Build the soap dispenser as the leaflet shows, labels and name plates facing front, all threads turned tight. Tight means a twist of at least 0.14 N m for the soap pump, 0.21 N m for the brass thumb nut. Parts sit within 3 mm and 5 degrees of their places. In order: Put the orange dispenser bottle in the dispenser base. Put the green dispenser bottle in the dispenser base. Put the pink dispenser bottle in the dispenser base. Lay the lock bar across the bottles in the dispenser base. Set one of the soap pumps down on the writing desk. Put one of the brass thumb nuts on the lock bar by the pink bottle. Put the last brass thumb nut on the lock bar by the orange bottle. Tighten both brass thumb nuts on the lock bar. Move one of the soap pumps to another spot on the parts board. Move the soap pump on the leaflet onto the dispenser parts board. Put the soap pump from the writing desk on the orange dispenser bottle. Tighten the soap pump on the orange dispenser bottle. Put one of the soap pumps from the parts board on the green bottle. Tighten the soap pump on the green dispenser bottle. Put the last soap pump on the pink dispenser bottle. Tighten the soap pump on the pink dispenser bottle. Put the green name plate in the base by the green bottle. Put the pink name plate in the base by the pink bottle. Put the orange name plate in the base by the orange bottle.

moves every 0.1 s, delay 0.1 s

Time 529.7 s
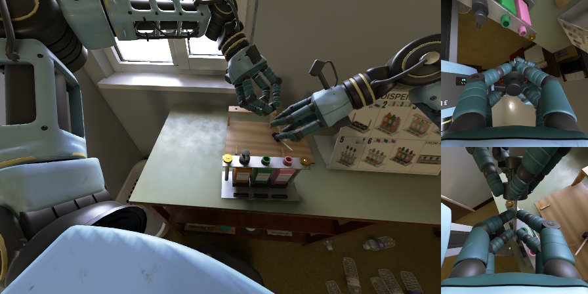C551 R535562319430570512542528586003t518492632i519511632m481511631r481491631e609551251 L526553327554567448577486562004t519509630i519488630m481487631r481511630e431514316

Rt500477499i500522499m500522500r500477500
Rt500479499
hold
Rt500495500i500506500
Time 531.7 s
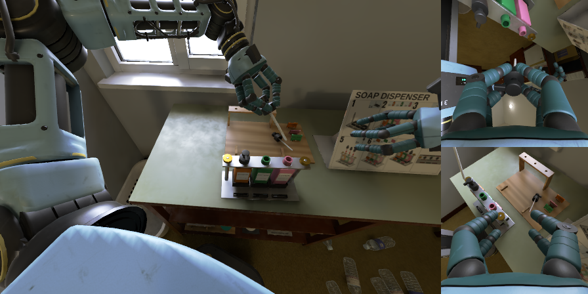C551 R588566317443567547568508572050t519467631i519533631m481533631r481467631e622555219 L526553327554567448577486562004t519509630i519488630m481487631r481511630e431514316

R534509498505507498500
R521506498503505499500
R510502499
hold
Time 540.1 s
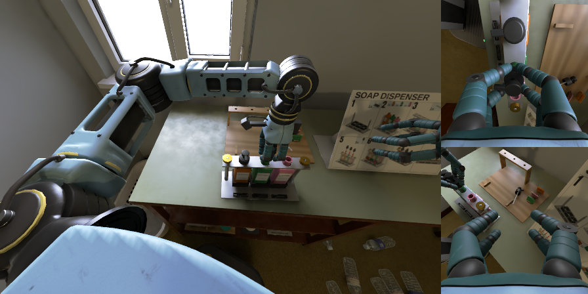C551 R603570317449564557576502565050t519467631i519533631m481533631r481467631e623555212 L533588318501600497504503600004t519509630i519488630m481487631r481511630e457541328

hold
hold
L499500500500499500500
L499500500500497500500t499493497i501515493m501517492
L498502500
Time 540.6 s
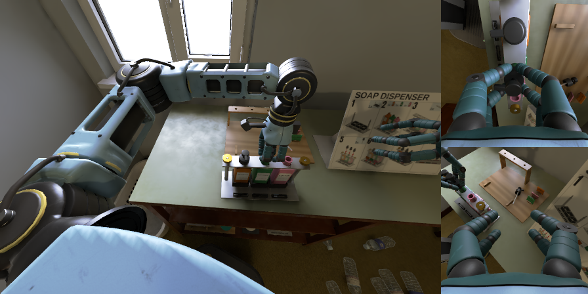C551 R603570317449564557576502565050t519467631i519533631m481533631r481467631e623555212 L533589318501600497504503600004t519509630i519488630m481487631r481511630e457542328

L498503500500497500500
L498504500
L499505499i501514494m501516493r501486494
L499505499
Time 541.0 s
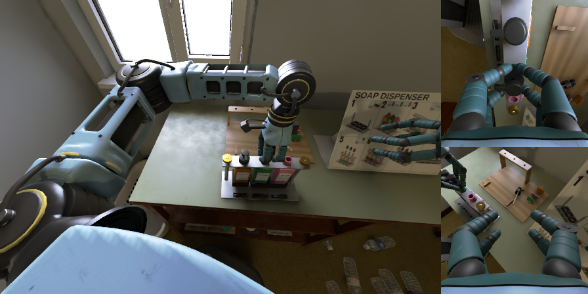C551 R603570317449564557576502565050t519467631i519533631m481533631r481467631e623555212 L533590318501600496500503600004t519509630i519489630m481487630r481511630e457542328

L499505499
L498504500
hold
hold
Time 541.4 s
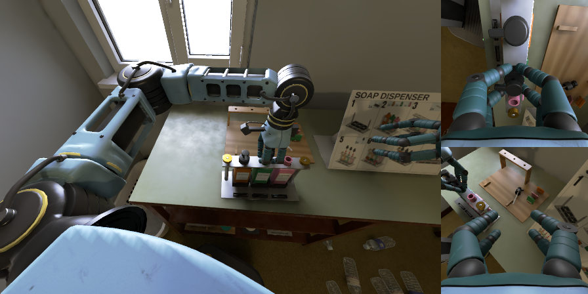C551 R603570317449564557576502565050t519467631i519533631m481533631r481467631e623555212 L533592318501600496500504600004t519509630i519489630m481487630r481512630e457543328

hold
L499500499502500500500t499494498i501512495m501513495r501488495
L499500498503504501500t499491497i501515493m501517493r501484493
L499500498503522501500t499490496i501518491m501520491r501482491
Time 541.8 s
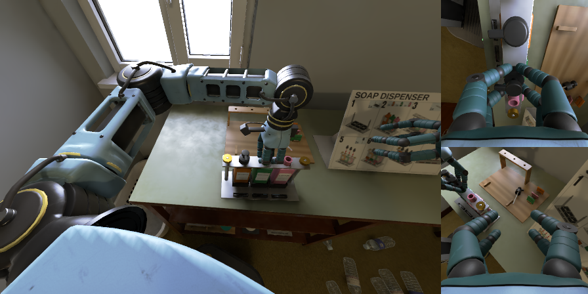C551 R603570317449564557576502565050t519467631i519533631m481533631r481467631e623555212 L533592318501600498500502600004t519509630i519489630m481487630r481512630e457543328

L499501498502543500500t499488494i501520490m501522489r501479489
L499501499501557500500t499487494m500521490
L499501499500559500500m500520490r500480490
L499499500500500500500t499487494
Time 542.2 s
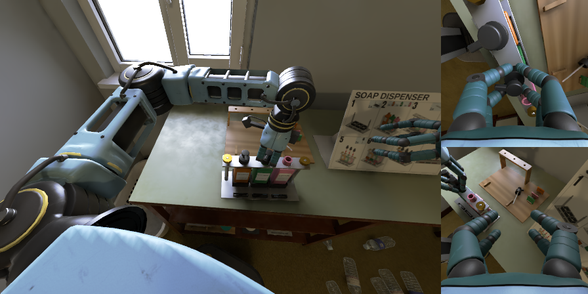C551 R603570317449564557576502565050t519467631i519533631m481533631r481467631e623555212 L533592318500600500550500587003t519508630i519489630m481488630r481511630e457543328

hold
hold
L498500499
hold
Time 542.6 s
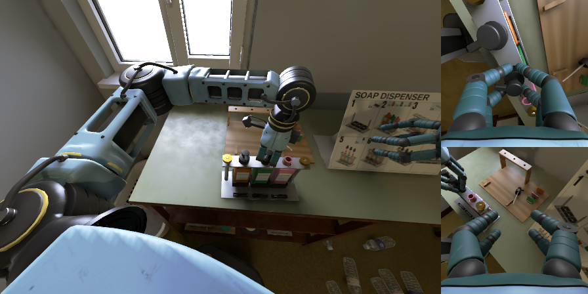C551 R603570317449564557576502565050t519467631i519533631m481533631r481467631e623555212 L533592318500600500542500591003t519508630i519489630m481488630r481511630e457543328

hold
Lt499490495i500516492m500517492r500483492
Lt499500498i500505497m500506497r500495497
Lt499510500i500493500m500494500r500507500
Lt499512501i500489501m500491501r500510501
Lt499512502i500488502m500490501r500510501
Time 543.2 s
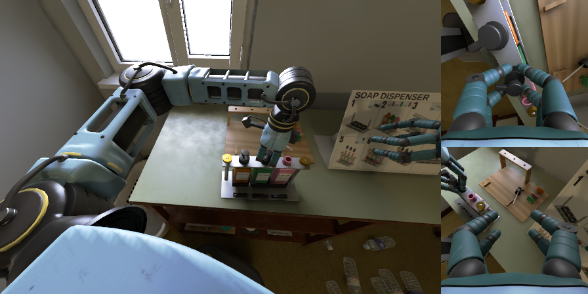C551 R603570317449564557576502565050t519467631i519533631m481533631r481467631e623555212 L533592318500600500541500591007t519512630i519488629m481487630r481513630e457543328

L499499500t499509501i500492501m500493501r500509501
Lt500503500i500497500m500497500r500503500
Lt500499500
Li500501500r500499500
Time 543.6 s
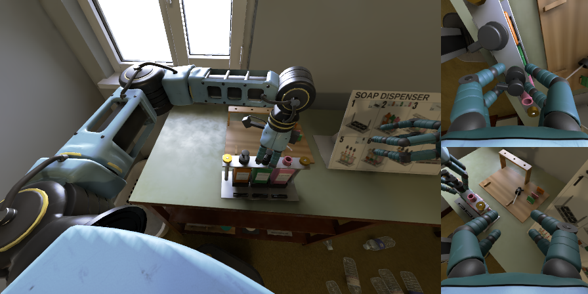C551 R603570317449564557576502565050t519467631i519533631m481533631r481467631e623555212 L533592318500600500541500591029t518523631i519478631m481478631r481523631e457543328

Lr500499500
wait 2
Lt500495500i500504500m500504500r500495500
L499500500500504500500
L499500500500522500500t500495500i500504500m500504500
L499500500500542500500t500495500i500504500m500504500r500495500
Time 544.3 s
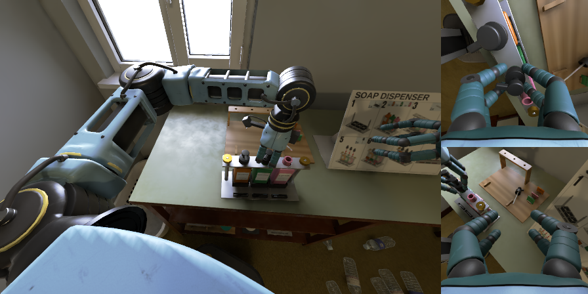C551 R603570317449564557576502565050t519467631i519533631m481533631r481467631e623555212 L533592318500600500544500590020t518518631i519481631m481481631r481518631e457543328

L499500500500556500500t500495500i500504500m500504500
L498500499500561500500t500495500i500504500m500504500r500496500
L498499499500562499500i500504500m500504500r500495500
L498499499500560499500t500500499i500504500m500499500r500495500
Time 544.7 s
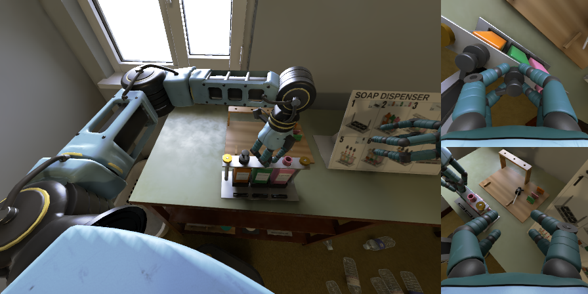C551 R603570317449564557576502565050t519467631i519533631m481533631r481467631e623555212 L533592318500600500591500542012t518513632i519485631m481485631r481515631e458544328

L499500500500548500500t500496498i500504498m500504498r500495498
L499500500500535500500t500490496i500512495m500513495r500488494
L499499499500487500500t500485493i500520490m500521490r500480489
Lt500485493i500521489m500521490r500480489
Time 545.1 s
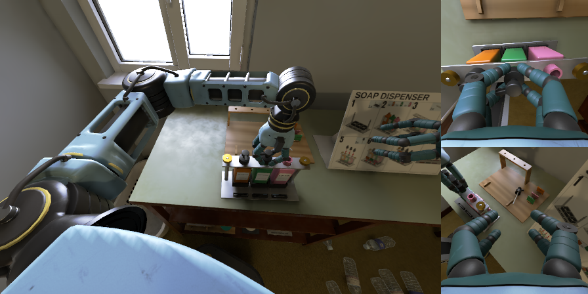C551 R603570317449564557576502565050t519467631i519533631m481533631r481467631e623555212 L533592318500600500599500489007t519511630i519487630m481487630r481512630e458546328

Li500519491r500481491
hold
hold
hold
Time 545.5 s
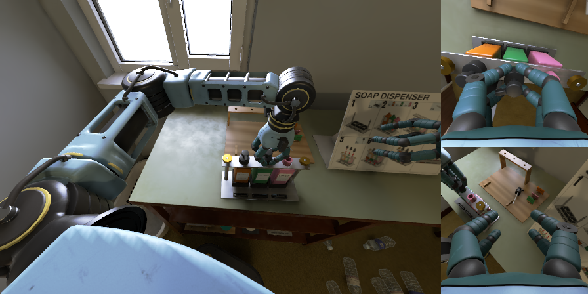C551 R603570317449564557576502565050t519467631i519533631m481533631r481467631e623555212 L533592318500600500599500512004t519509630i519489630m481488629r481510630e458545328

L499497499500502499500
L499497499500510499500t499490496i500515493m500515494r500485493
L498497499500519500500t499492497i500512495m500512495r500488495
L498497499500525500500t499491496i500515493m500514494r500486493
L499498499500527500500t499489495i500517492m500516493r500484492
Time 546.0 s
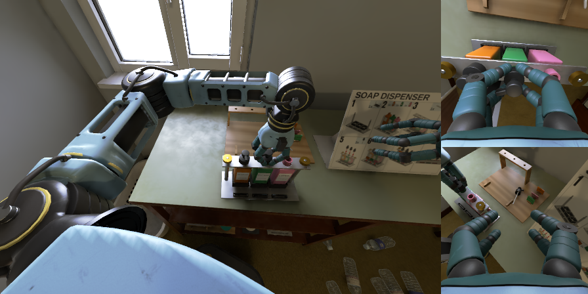C551 R603570317449564557576502565050t519467631i519533631m481533631r481467631e623555211 L533592318500600500600500501005t519510630i519488630m481488630r481511630e457546328

L499498499500528500500t499487494i500519490m500519491r500481490
L499497499500528500500t499490495i500516492m500515493r500485492
L499497499500528500500t499492497i500512495m500512495r500488495
L499497499500528500500t499491496i500515493m500514494r500486493
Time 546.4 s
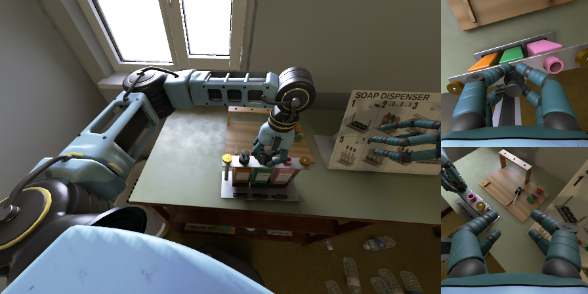C551 R603570317449564557576502565050t519467631i519533631m481533631r481467631e623555211 L533592318500600499594500467004t519509630i519489630m481489630r481510630e458546328

L499498499500528499500t499489495i500517492m500516492r500484492
L499498499500527499500t499488494i500519491m500519491r500481491
L498498499500527500500
L499498500500526500500r500482490
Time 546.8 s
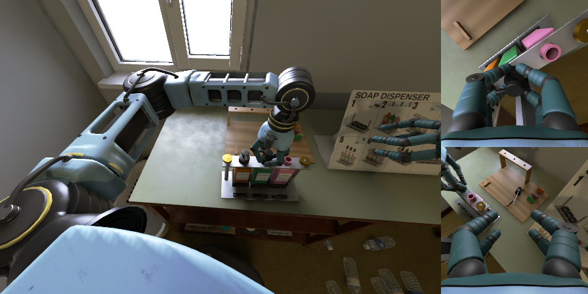C551 R603570317449564557576502565050t519467631i519533631m481533631r481467631e623555211 L533592318501600499577499437004t519509630i519488630m481488630r481510630e458547328

L499498500500518500500
L499497499500509500500
L498497499
hold
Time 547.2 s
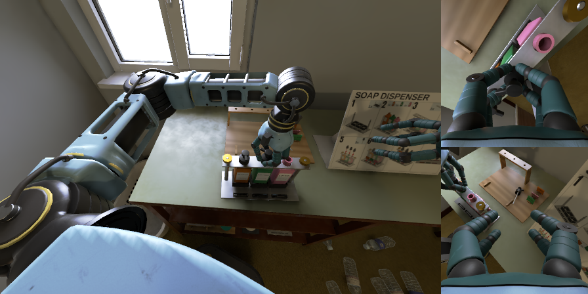C551 R603570317449564557576502565050t519467631i519533631m481533631r481467631e623555212 L533592318500600499560499420004t519509630i519489630m481489630r481510630e458547328

hold
L498498499500520500500t499490496i500515493m500515493r500485493
L499499500500541500500t499492497i500512495m500512495r500488495
L499499500500555500500
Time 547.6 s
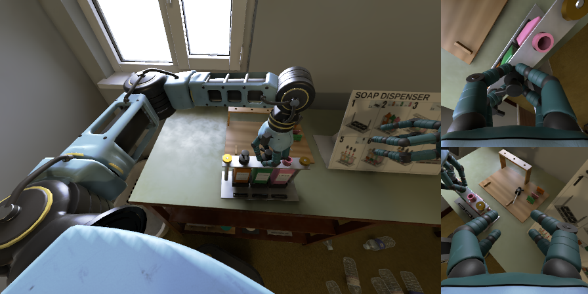C551 R603570317449564557576502565050t519467631i519533631m481533631r481467631e622555211 L533592318500600499555499416004t519509630i519489630m481489630r481510630e458547328

L499499500500559500500t499490495i500515493m500514493r500486493
L499499499500559500500t499489495i500517492m500516492r500483492
L499499499500559500500t499487494i500519490m500518491r500481490
L499499499500559500500
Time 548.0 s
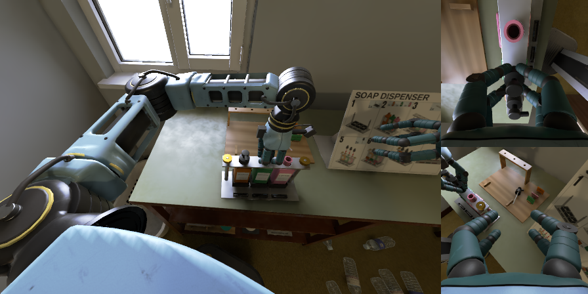C551 R603570317449564557576502565050t519467631i519533631m481533631r481467631e623555212 L533592318500600499488499401005t519509630i519489630m481489630r481511630e458548328

L499499499500560500500
L499499499500560500500
L499499499500560500500
L499499499500559500500
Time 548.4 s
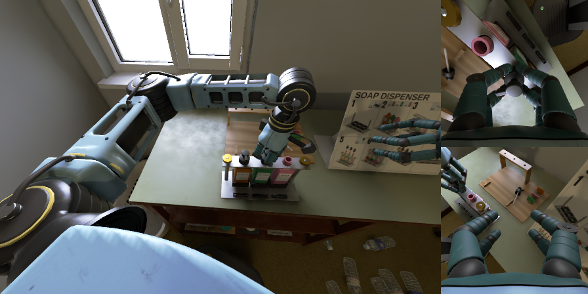C551 R603570317449564557576502565050t519467631i519533631m481533631r481467631e623555212 L533593318499600500424499435004t519509630i519489630m481489630r481510630e459549328

L499499499500556500500
L499499499500539500500
hold
hold
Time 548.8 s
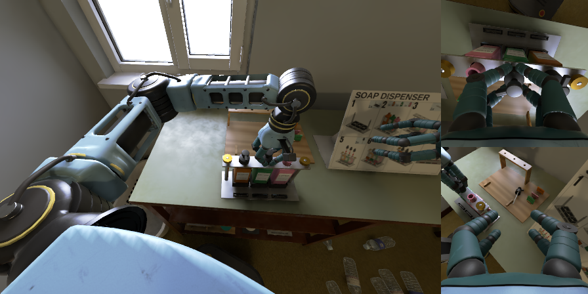C551 R603570317449564557576502565050t519467631i519533631m481533631r481467631e623555212 L533593318499600500400499496004t519509630i519489630m481489630r481510630e459549328

Lt499492497i500512495m500512495r500488495
hold
hold
Lr500488494
L498498500
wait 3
L498497499t499493496i500511495m500510495r500490495
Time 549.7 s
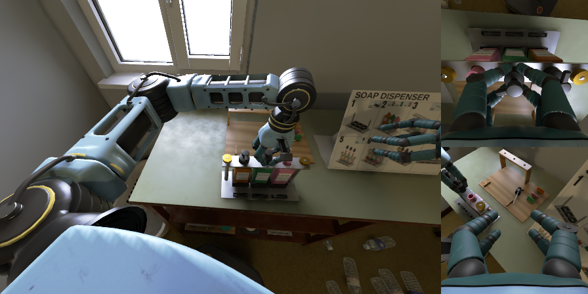C551 R603570317449564557576502565050t519467631i519533631m481533631r481467631e623555212 L533593318499600500400499501005t519510630i519488630m481488630r481511630e459549328

L498495499500498499500t499501499i500503498m500502498r500498498
L498492499500483499500t499509500i500493500m500493500r500507500
L498487499500470500500t500511501i500491501m500491501r500510501
L498471499500472500500t500510501i500490501m500491501r500510501
L499461499500481500500r500507501e505475497
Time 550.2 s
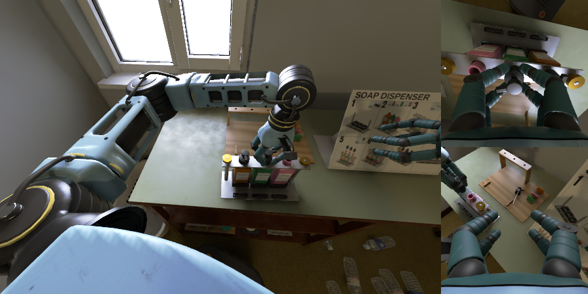C551 R603570317449564557576502565050t519467631i519533631m481533631r481467631e622555211 L533591318500600500401499483017t518517631i519483630m481483630r481516630e458548328

L499467500500474500500t500502500i500497500m500498500r500503500e502468496
L499482500500457500500
L499494500500443500500t500499500i500501500
L498499500500438500500
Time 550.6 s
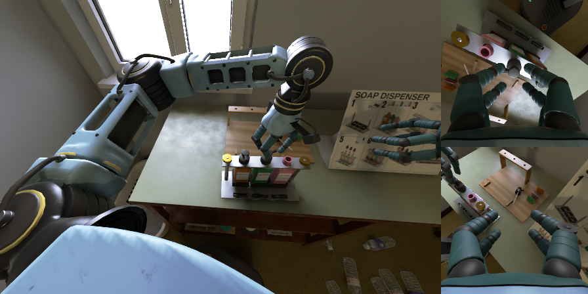C551 R603570317449564557576502565050t519467631i519533631m481533631r481467631e623555212 L533580318499600500414499449028t519522631i519478631m481478631r481522631e459539327

L499500500500437500500
L499500500501437500500
L499499499501438500500
L498499499501438499500e497492499
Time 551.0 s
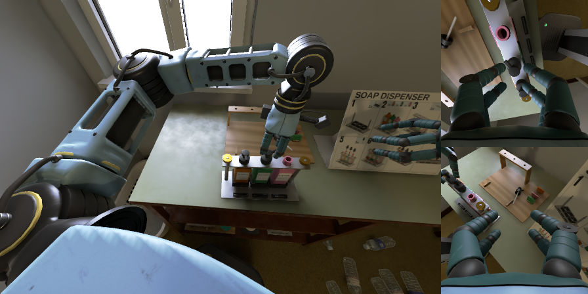C551 R603570317449564557576502565050t519467631i519533631m481533631r481467631e623555212 L533580318499600499475499403027t519522631i519478631m481478631r481522631e458537327

L498499499500437499500
L498500500500437499500
L498500499500437500500
L499500500500437500500
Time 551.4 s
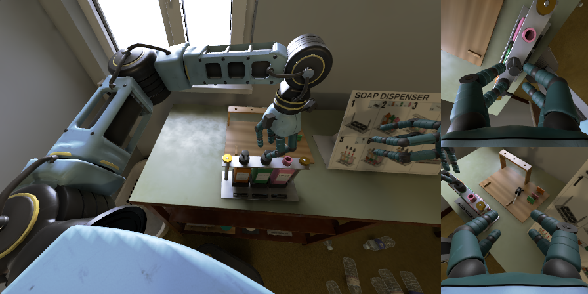C551 R603570317449564557576502565050t519467631i519533631m481533631r481467631e623555212 L533580318500600500550499413027t519522631i519479631m481478631r481522631e457535327

L499499499500437500500e499492498
L499499499500437500500
L498499499500437500500
L499499500501437500500
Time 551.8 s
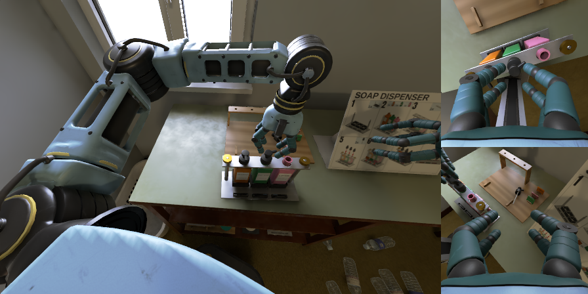C551 R603570317449564557576502565050t519467631i519533631m481533631r481467631e623555212 L533580318500600500597500474027t519522631i519479631m481478631r481522631e457532326

L498500500500437500500e499490497
L499499500500438500500
L499499499500438500500
L499499499500437500500
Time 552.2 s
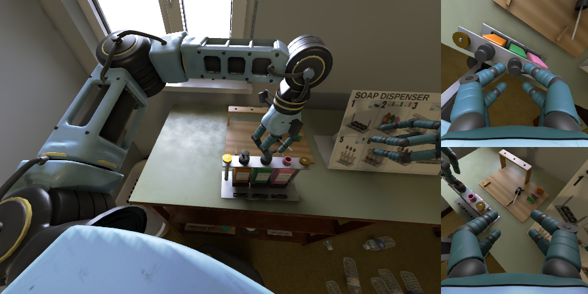C551 R603570317449564557576502565050t519467631i519533631m481533631r481467631e623555212 L533580318500600500587500550027t519521631i519479631m481478631r481522631e457529325

L499500499500437500500
L498500500500437500500
L498500500500437500500
L499501500501441500500
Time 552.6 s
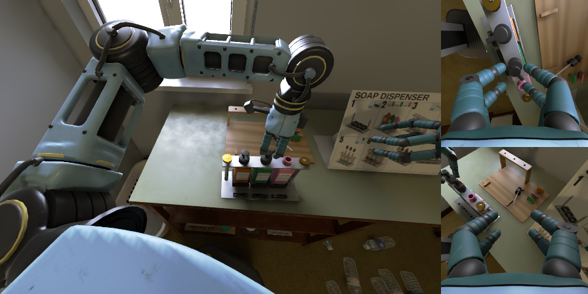C551 R603570317449564557576502565050t519467631i519533631m481533631r481467631e623555212 L533580318500600500526500597027t519521631i519479631m481478631r481522631e457526324

L499509499500459500500
L499519499500480500500
L498529500
L498533500
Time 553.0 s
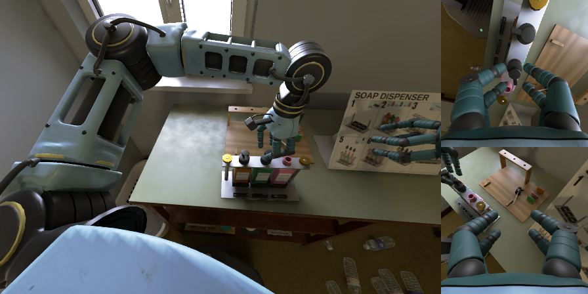C551 R603570317449564557576502565050t519467631i519533631m481533631r481467631e623555212 L533583318499600500471500596027t519521631i519479631m481478631r481522631e457525323

L498525500
hold
L499503499
hold
